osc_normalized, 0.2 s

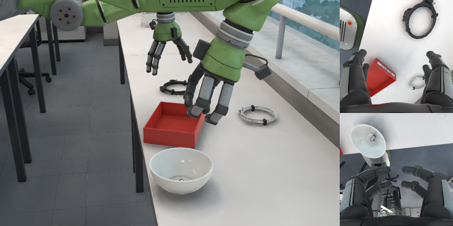R 525 -405 249, -37 3 -93, -8 -100 0, 21, tips 18 -19 130, 18 19 130, -18 18 130, -18 -18 130. L 578 230 146, 9 4 -99, 89 44 10, 126, tips 18 74 146, 18 -74 147, -18 -74 146, -18 74 146. Camera 366 -1066 565, 15 90 -42, 99 -16 1

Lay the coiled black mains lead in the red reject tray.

[0.001, 0.002, 0.000, 0.000, 0.000, 0.000, 0.66, 0.000, 0.000, 0.000, 0.000, 0.000, 0.000, 0.000, 0.000, 0.000, 0.000, 0.000, 0.000, 0.093, 0.219, 0.052, -0.024, 0.037, 0.235, -1.00, 0.000, 0.000, 0.000, 0.000, 0.000, 0.000, 0.000, 0.000, 0.000, 0.000, 0.000, 0.000]
